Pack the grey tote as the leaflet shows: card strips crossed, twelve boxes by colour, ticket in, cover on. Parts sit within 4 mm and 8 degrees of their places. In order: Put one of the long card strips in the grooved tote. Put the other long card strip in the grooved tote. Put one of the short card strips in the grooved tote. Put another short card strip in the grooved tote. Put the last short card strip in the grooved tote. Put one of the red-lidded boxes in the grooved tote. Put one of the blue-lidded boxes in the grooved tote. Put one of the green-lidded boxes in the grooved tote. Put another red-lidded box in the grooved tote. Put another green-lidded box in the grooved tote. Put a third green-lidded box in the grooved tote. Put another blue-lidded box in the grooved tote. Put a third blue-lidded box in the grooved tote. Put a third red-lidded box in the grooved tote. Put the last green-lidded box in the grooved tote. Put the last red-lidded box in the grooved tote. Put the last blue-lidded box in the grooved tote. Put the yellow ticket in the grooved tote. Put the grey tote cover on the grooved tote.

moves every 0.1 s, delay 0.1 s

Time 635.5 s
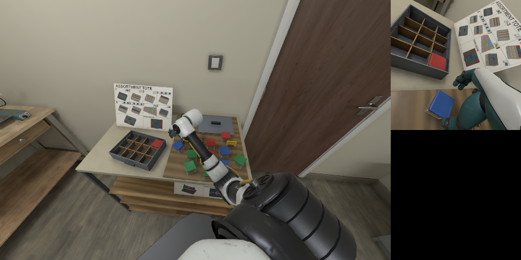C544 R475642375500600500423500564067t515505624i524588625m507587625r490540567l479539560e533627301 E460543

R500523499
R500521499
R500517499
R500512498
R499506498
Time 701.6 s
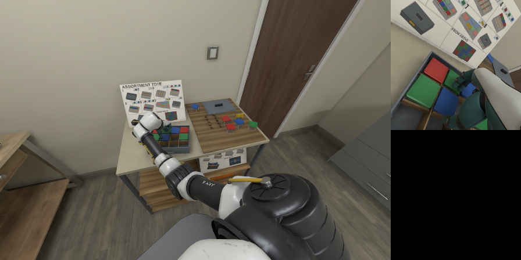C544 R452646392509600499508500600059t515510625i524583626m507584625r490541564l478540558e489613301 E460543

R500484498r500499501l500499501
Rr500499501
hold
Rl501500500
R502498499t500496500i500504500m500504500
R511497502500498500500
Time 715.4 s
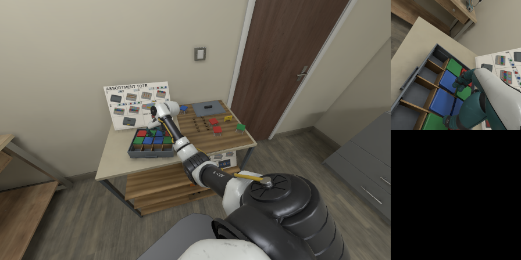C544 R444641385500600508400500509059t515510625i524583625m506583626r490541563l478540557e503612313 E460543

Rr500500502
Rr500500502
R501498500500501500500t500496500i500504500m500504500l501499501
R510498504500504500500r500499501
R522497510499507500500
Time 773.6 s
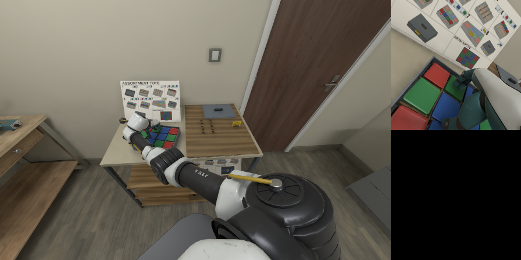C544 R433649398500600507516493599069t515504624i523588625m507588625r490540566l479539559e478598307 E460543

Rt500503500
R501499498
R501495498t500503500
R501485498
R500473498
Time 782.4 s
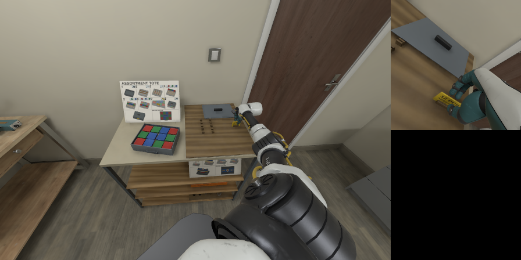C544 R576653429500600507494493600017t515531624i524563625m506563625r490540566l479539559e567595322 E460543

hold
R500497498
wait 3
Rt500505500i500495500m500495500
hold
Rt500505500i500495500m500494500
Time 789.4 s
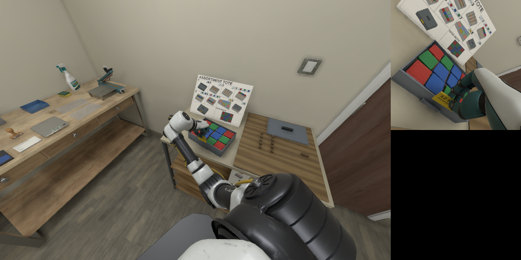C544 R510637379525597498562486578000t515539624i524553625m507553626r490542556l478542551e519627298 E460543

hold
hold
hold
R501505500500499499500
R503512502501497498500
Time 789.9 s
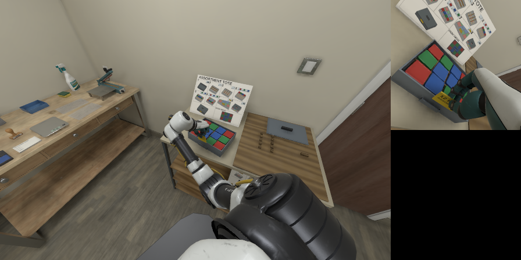C544 R510637379525597498562486578000t515539624i524553625m507553626r490542556l478542551e519627298 E460543

R504515502501498498500
R504513503501499499500
R503510503i499496499m499493496
R502509501
R500508500
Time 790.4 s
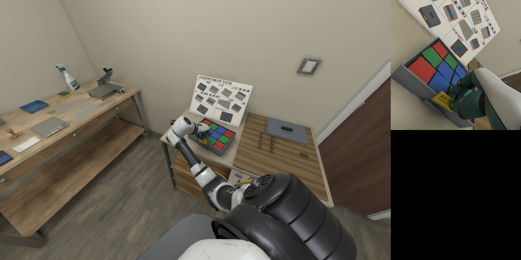C544 R512644381527596499559484579000t515539624i524553626m506553626r490542556l478542551e521629297 E460543

R500507499
R500506499
R500504499
R498501500
R497499500
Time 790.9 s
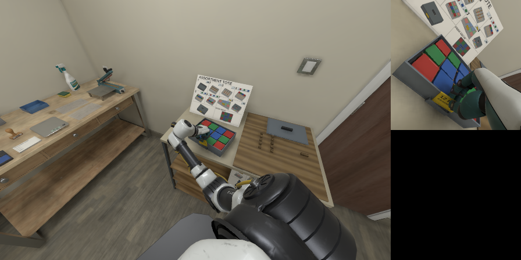C544 R512648382527596499559484579000t515539624i524553626m506552625r490542556l478542551e522629296 E460543

R497499500
hold
hold
hold
Rt500505498i499498499m500497498
Rt500499500i500499500m500499500
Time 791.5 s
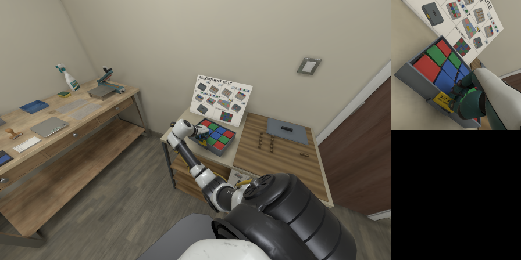C544 R511648382527596499559484579000t515539624i524553626m506552625r490542556l478542551e521629296 E460543

Rt500498500i500502500m500502500
R500499499t500496500i500505500m500504500
Rm500504500
Rt500498500m500503500
Rt500501500
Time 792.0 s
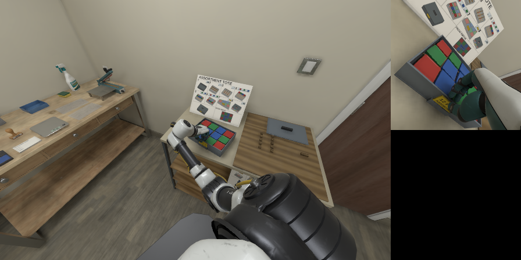C544 R511648382527596499559484579008t515535624i524557626m506557626r490542556l478542551e521629296 E460543

Rt500501500i500502500m500502500r500498503l500499501
R500494499i500501500r500498506l501498505
R500486499r500498506l501499504
R500480499t500499500r500500503l500499503
R499478499r500500502l500500502
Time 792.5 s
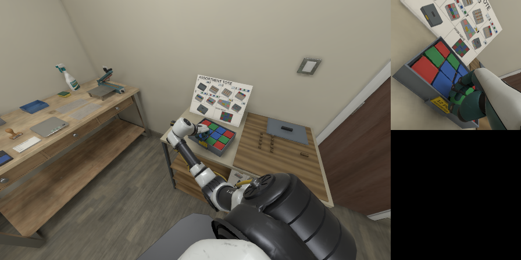C544 R511645382527596499559484579009t515535624i524559626m506559626r490540562l479540555e521629296 E460543

R499482499r500500502
Rr500500502l501500502
Rr500500502
Rr500500502l500500502
Rl500500502
hold
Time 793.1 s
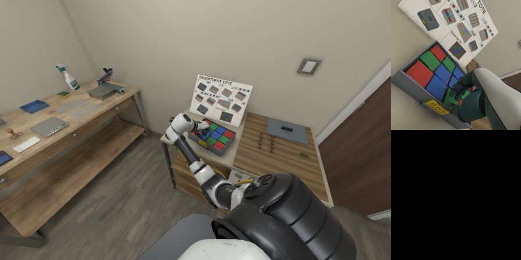C544 R511640382527596499559484579010t515534624i524559626m506559626r490540566l478539559e520628298 E460543

hold
B498497499
B495492497
B492487495
R503498499500500500500 B489482493
B486477491
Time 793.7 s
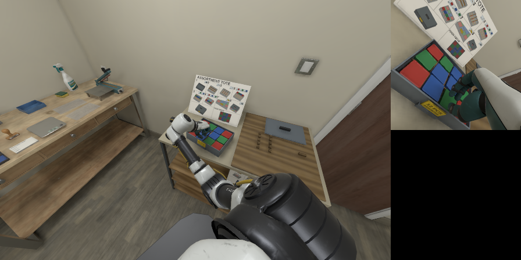C544 R512640382527596499559484579010t515534624i524559626m506559626r490540566l479539559e522628299 E460543

B484472489
B481468487
B479466486
B477464486
B477462485
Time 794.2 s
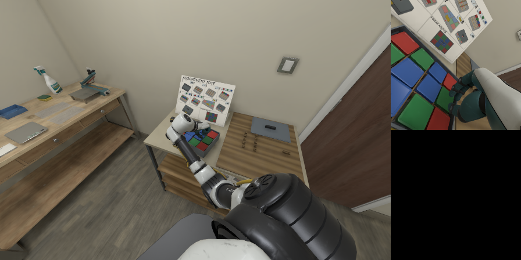C544 R512640382527596499559484579010t515534624i524559626m506559626r490540566l479539559e521628298 E460543

B476460484
B476460484
B476461485
B477463485
B478465486
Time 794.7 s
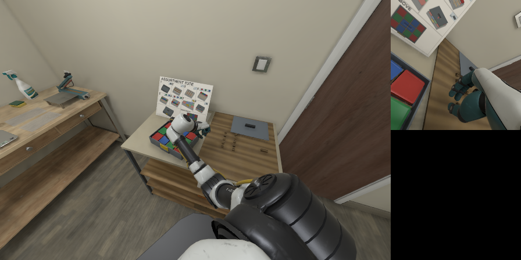C544 R511640382527596499559484579010t515534624i524559626m506559626r490540566l479539559e520628298 E460543

B480468487
B483472489
B485476490
B488480492
B491485494
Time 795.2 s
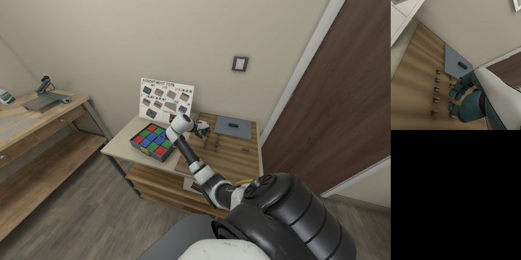C544 R511640382527596499559484579010t515534624i524559626m506559626r490540566l479539559e519628298 E460543

B494490496
hold
hold
hold
R507498508500498501500t500490500i500510500m500510500
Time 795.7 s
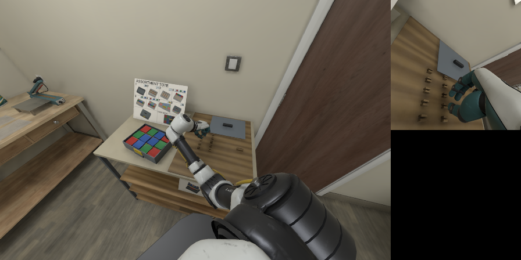C544 R511640382527596499559484579010t515534624i524559626m506559626r490540566l479539559e519628298 E460543

R519498518500496503500
R530498527499495504500
R534497532499493505500
R535496534499492506500
R536496534500492506500
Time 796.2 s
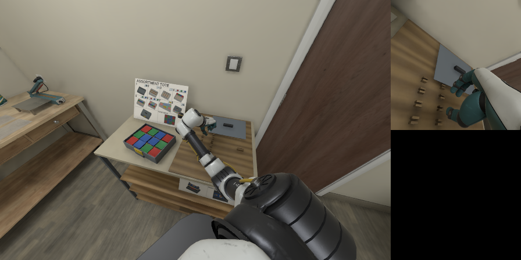C544 R521640393522598500554488583029t515525624i524569626m506569626r490540566l479539559e533624306 E460543

R537496534500492506500
R538496533500491506500
R539496533499491506500
R540497533499491507500
R540496532500490507500
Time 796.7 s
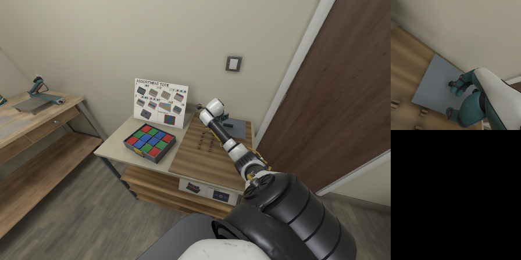C544 R541639411511599500541495591030t515525624i524569626m506569626r490540566l479539559e555612315 E460543

R539496530500491506500
R533496524500493505500
R524497516501494504500
R512498507
R504498501
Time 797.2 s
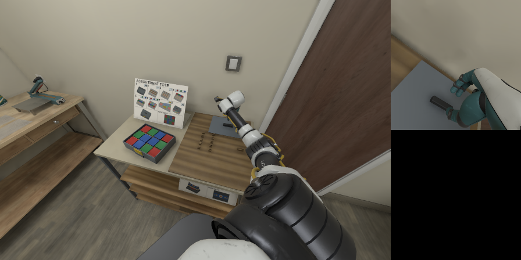C544 R558638425501600499527500596030t515525624i524569626m506569626r490540566l479539559e563600322 E460543

R500498499500500500500
hold
hold
hold
hold
hold
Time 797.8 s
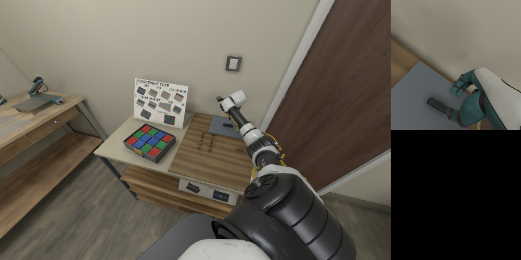C544 R560639426500600500527500596030t515525624i524569626m506569626r490540566l479539559e563599322 E460543

hold
R500498499
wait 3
R500507498
R501517497
R501525497
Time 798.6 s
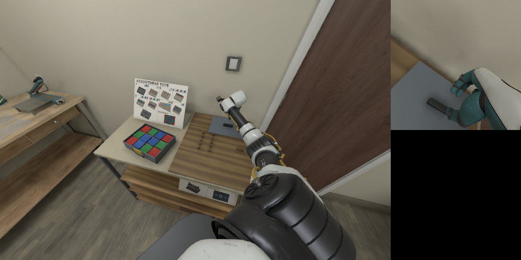C544 R560640427500600500527500596030t515525624i524569626m506569626r490540566l479539559e563600322 E460543

R500526498
R500526498
R499524498
R500519499501500500500
R499513498
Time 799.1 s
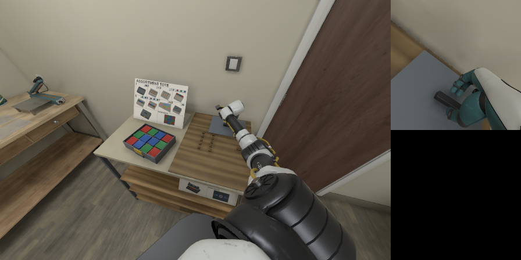C544 R560654426500600500527500596030t515525624i524569626m506569626r490540566l479539559e558604321 E460543

R500506498
hold
hold
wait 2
Rt500506501i500493500m500493500
Rt501504499i500497499m500498499
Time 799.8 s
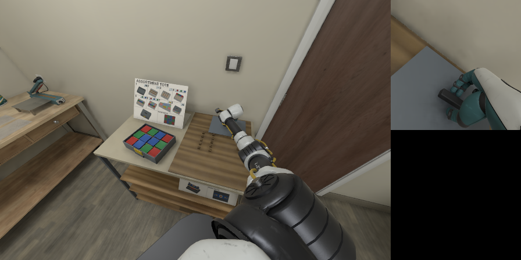C544 R560658426500600500526500596030t515525624i524569626m506569626r490540566l479539559e556605321 E460543

Rt502517496i499491498m499492497r500500498l500500499
Rt500505500i500495500m500495500r499500500l500499500
Rt499500501i500497501m500497501r500500501
Rt500504499i500498499m500498499r500500501l501500500
Rt502521491i498491496m499492495r500500497l501501498
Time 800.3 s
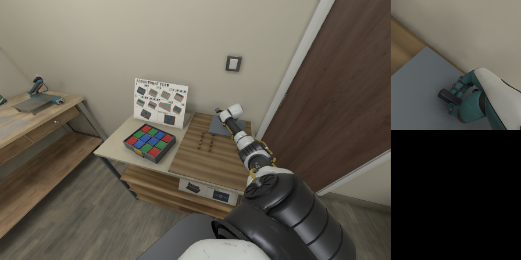C544 R560658426500600500527500596014t515533624i524562626m506562625r490540566l478539559e556605321 E460543

Rt505533483i497485493m499486492
R499496498t505532483i498484493r500500497l501500497
R500486498t505533483i498481493m500483492r500500497l500500498
R500474499l500500498
R500462499r500500497l500500498
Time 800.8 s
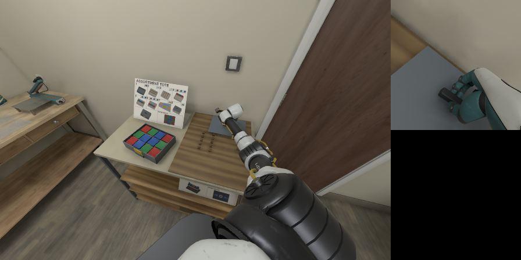C544 R560657426500600500527500596010t516537623i524561625m507561624r490540562l479539556e557605320 E460543

R498456497t504532484i497482493m497483492l500501498
R493456491500503500500t504530485i497483493m496484493r500501497l500501498
R485461483500505501500t504529486i496484494m497485493l500501498
R476469474500508500500t503528487i496485494r500501498l500501498
R469474468499510500500t503527488i497485494m500487494r500501498
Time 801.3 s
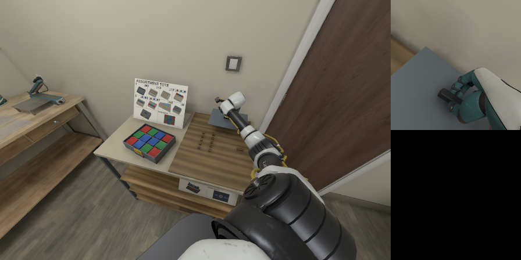C544 R557637423500600501530499595010t516536623i524561625m506561625r490541558l478541553e566600319 E460543

R464478467499512500500t503526488l500501499
R461480467499513500500i498485494r500501499
R458483469499513500500r500502499
R456485471500513500500
R454489474500512501500
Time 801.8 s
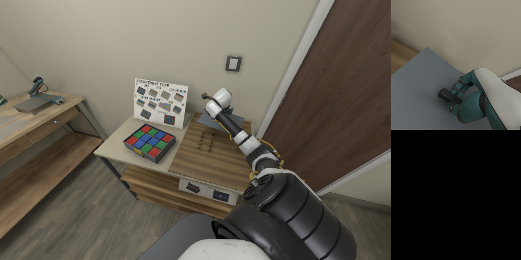C544 R539627407500600501550499587010t516536623i523561625m507561625r490542556l478542551e561607317 E460543

R454492477499512501500
R453496479499513500500
R452500482499513499500
R450505486499512500500
R451508490500511500500
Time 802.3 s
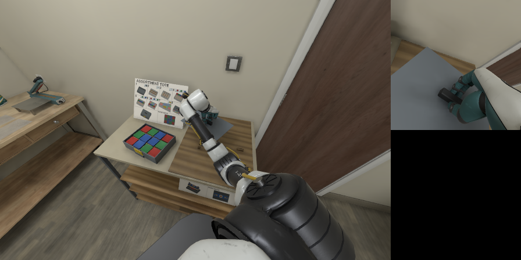C544 R515624396500600500568500573010t516536623i523561625m507561625r490543556l478542551e529617315 E460543

R460509493500509500500
R471507496500507500500
R485503498
hold
hold
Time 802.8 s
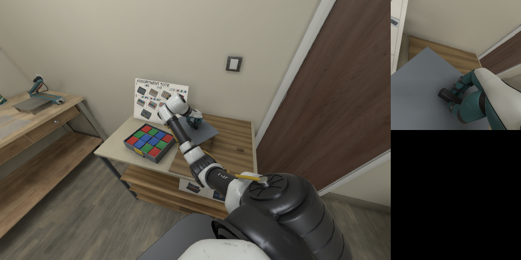C544 R498629393500600500578500562010t516536623i523561625m507561625r490543556l478542551e509616312 E460543

hold
hold
hold
B500500507
B500500520
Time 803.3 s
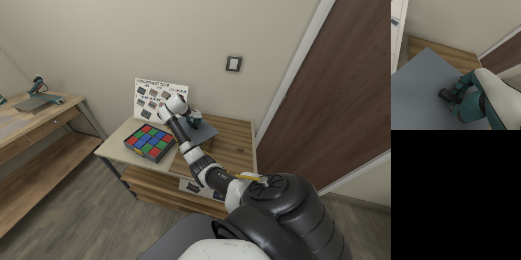C544 R497629393500600500578500562010t516536623i523561625m507561625r490543556l478542551e509616312 E460543

B500500535
B499500548
B499500558
B500501566
B500501571
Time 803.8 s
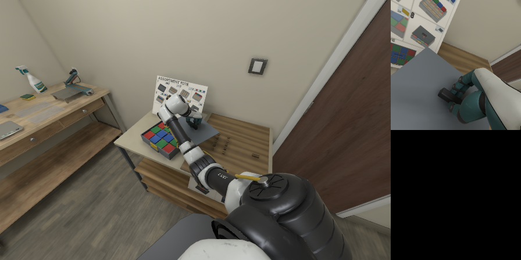C544 R497629393500600500578500562010t516536623i523561625m507561625r490543556l478542551e511616312 E460543

B500501573
B500501571
B500501567
B500501558
B500500548
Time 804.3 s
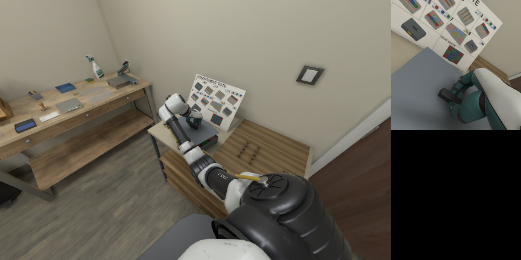C544 R497629393500600500578500562010t516536623i523561625m507561625r490543556l478542551e511616312 E460543

B500500536
B500500522
hold
hold
hold
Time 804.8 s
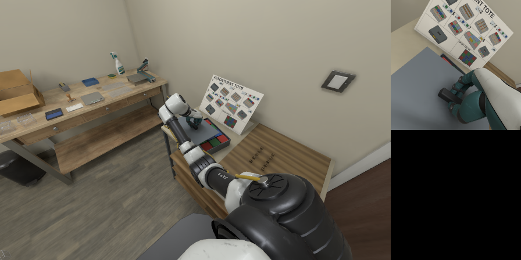C544 R497629393500600500578500562010t516536623i523561625m507561625r490543556l478542551e509616312 E460543

hold
hold
R491502499500502500500
R481507499500505500500
R471512500500507500500
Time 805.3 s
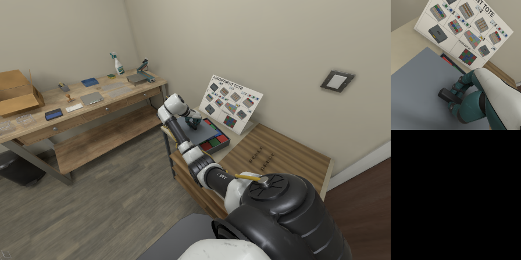C544 R495630393500600500579500561010t516536623i523561625m507561625r490543556l478542551e508615312 E460543

R468515502501507499500
R472515502501506499500
R480511502500505500500
R490505501
hold
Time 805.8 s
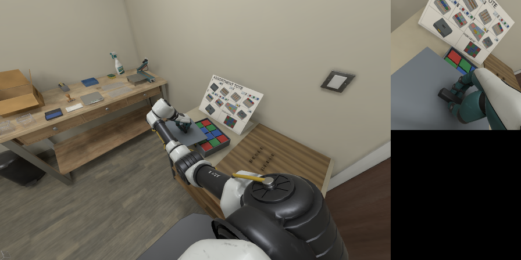C544 R482638395501600500586500552010t516536623i523561625m507561625r490543556l478542551e496609312 E460543

hold
R500497498t503525489m499486493
R499497498
hold
R499497499
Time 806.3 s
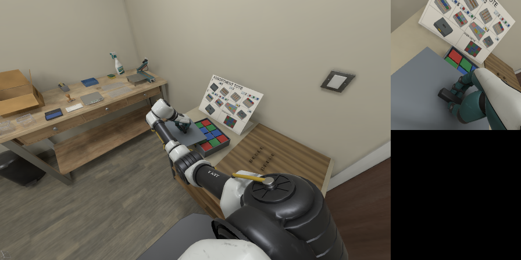C544 R482638395500600500586500552010t516536623i523561625m507561624r490543556l478542551e496609312 E460543

R498497499
hold
hold
hold
R511498499
R523499501499500500500
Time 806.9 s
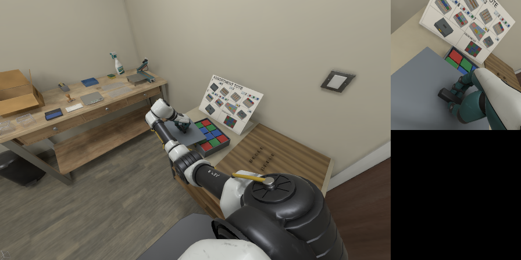C544 R481638395500600500586500552010t516536623i523561625m507561624r490543556l478542551e495609312 E460543

R531499502
R533498503499500500500
R534498503498499499500
R533498503498499499500
R533498502498500500500
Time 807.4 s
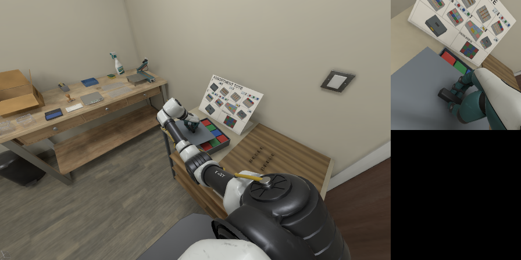C544 R496639397501600497585501552010t516536623i523561625m507561624r490543556l478542551e506613314 E460543

R534499502498500500500
R534499503
R532500503499499499500
R524502501
R515505500499500500500
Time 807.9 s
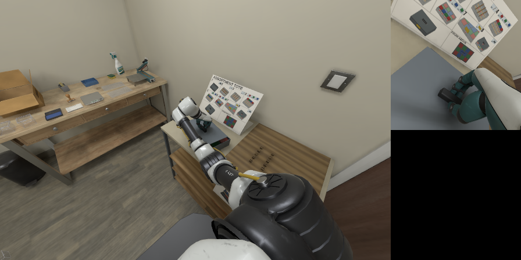C544 R514640399501600494585502553010t516536623i523561625m507561624r490543556l478542551e520615316 E460543

R507506499
R503504499
R500502500
R500501500
R500500501
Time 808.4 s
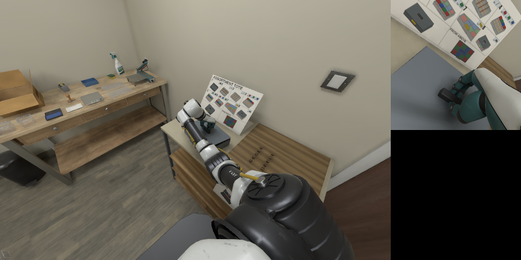C544 R518643399501600493585503553010t516536623i523561625m507561624r490543556l478542551e524616316 E460543

R501499502501500499500
R501499501502500499500
R500500499503500500500
R499501498503500500500
R499502498504500499500
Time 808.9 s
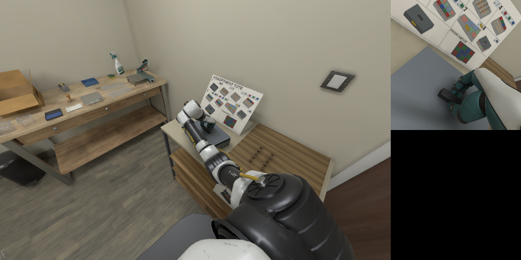C544 R518645400502600496585501553010t516535623i523561625m507560624r490543556l478542551e524616315 E460543

R499503498504500499500
R500503498504500499500
R499502498503500499500
R499502498502500499500
hold
